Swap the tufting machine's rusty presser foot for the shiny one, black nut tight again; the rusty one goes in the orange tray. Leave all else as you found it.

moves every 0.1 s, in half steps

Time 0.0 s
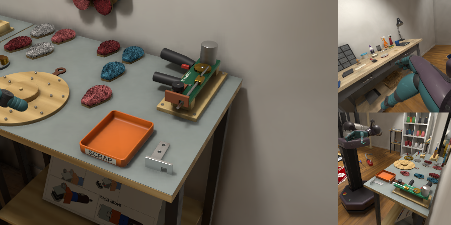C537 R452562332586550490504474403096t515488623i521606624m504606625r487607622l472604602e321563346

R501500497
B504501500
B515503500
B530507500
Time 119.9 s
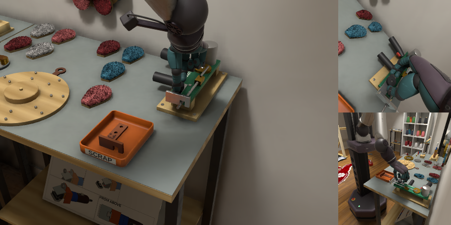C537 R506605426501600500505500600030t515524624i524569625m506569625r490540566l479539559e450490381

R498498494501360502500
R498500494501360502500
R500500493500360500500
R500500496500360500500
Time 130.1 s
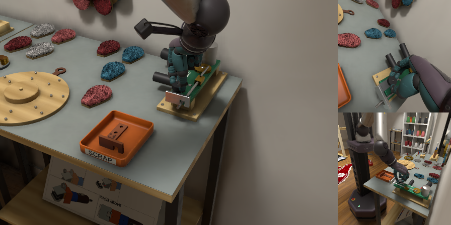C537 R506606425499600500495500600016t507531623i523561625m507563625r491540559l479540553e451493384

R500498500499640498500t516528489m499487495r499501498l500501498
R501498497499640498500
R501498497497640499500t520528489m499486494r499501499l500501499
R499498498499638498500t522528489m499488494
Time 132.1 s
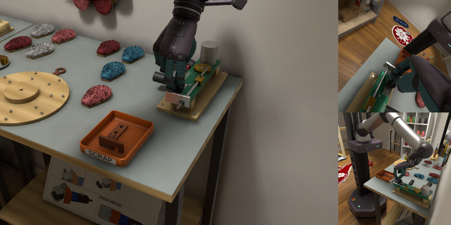C537 R506605424500600499455499410000t511555618i523550623m506560627r490543556l478542551e457518397

R496508509t505502500i499496499m500485494r500499501
Rt505503499i499496498m499485493l501499501
Rt505504498i498495498m498484492
Rt505506498i498494498m498483492
Rt505507497m498482492r500501500
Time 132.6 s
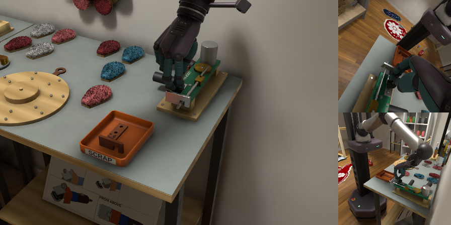C537 R506605424500600499446499416000t512555618i523550624m506560627r490542557l479541552e459519396

R498506511t505504498i499496498m499484492
R498504511t504491502i500506500m500495495r500500502l500500502
R498500511t503474506i502516502m500507498r500498507l500499503
R496496509t503467506i501521502m500512498r500499504l500500505
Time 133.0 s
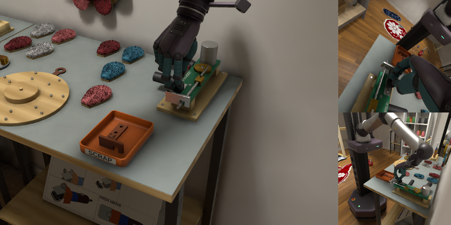C537 R506605425500600499447499415000t514546620i524559624m507564625r490541562l478540555e459519396

R497490507t502469506i501521502m499512499l500499505
R503484501t500474503i499511500m500507500r500500502
R504470500502486499500t500487501i500503500
R503450498502462499500t500498500
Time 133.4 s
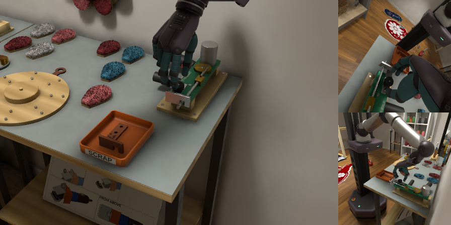C537 R506602425500600500450500414041t515517624i524573625m506573625r490541564l478539559e458517396

R497440495502430499500t500503500i500499500r500500502
R489436490502400499500e431404492
R482440483499380498500r500499501e415384478
R472448475500370496500e407372457
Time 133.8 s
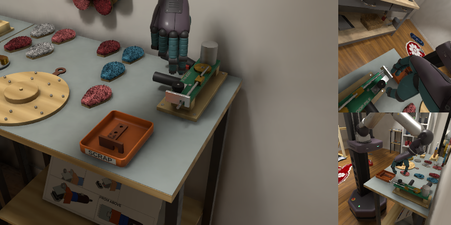C537 R504592424500600501504501400038t515520624i524573625m506573625r490540566l478539559e448503394

R469458470503372486500e399368438
R467468466511382469500e391370422
R464474466520396457500
R464478469521412451500
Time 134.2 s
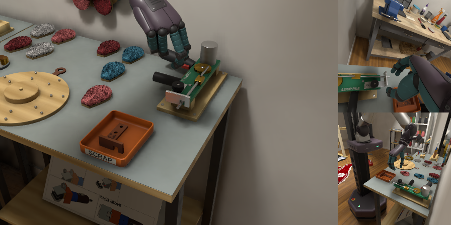C537 R500586418514598511565499424038t515520624i524573625m506573625r490540566l478539559e430481382

R465482470518424451500
R470486474515434453500
R473490479511450465500e419486495
R479494485506468480500e442496501
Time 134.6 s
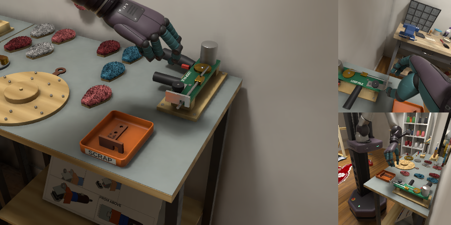C537 R495583415531591528587485452038t515520624i524573625m506573625r490540566l478539559e414473376

R488494489502482489500e463500505
R494494490499488491500e475500502
R495494492497488492500e481500500
R493506488497488495500e470510516
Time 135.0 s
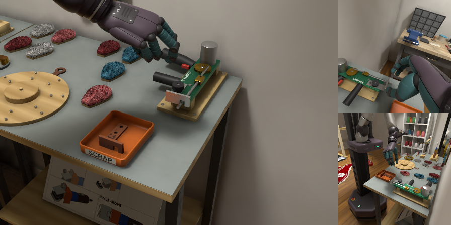C537 R494583414533589531589481460038t515520624i524573625m506573625r490540566l478539559e408473376

R493522481494488499500e426540559
R494512483495490496500e366578592
R495484496499490491500e346590586
R496468505e386564548
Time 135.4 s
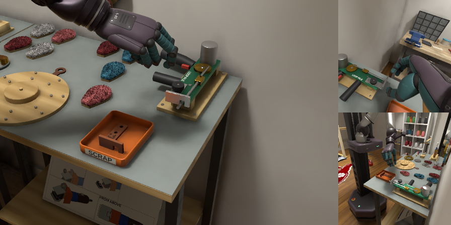C537 R493584413533589531591478466038t515520624i524573625m506573625r490540566l478539559e391482387

Re444530516
R502492496502498499500e486510504
Re498502501
hold
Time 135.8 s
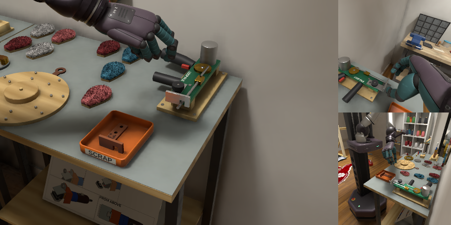C537 R493582413534588532592477467038t515520624i524573625m506573625r490540566l478539559e384486389

hold
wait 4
R502500496e496506505
Re496506505
hold
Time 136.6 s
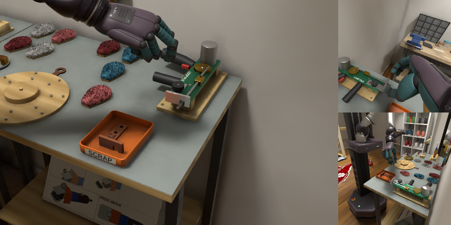C537 R493582413534588532592477467038t515520624i524573625m506573625r490540566l478539559e384487390

hold
hold
hold
hold
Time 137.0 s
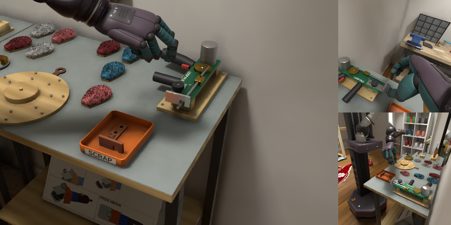C537 R493582413534588532592477467038t515520624i524573625m506573625r490540566l478539559e384487390

hold
hold
hold
hold
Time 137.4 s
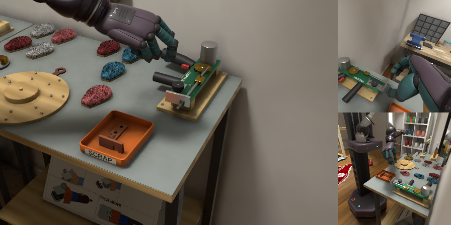C537 R493582413534588532592477467038t515520624i524573625m506573625r490540566l478539559e384487390

done
